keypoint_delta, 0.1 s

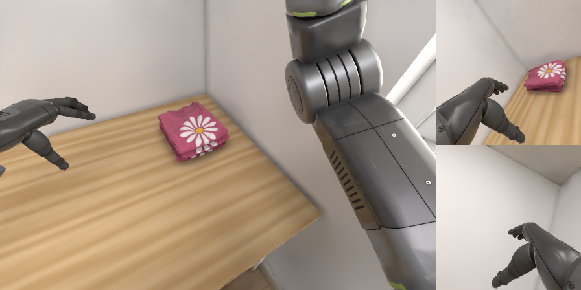R -130 -178 388, -67 34 66, -24 -94 24, 96, tips 15 -12 123, 21 104 125, 4 106 126, -13 107 122, -28 103 103. L -286 286 282, 11 90 42, -23 43 -87, 96, tips 15 12 123, 21 -102 125, 4 -106 126, -13 -107 122, -28 -102 103. Base. Camera 484, 2 73 69, 100 -3 0

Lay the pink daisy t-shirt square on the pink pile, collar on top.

done
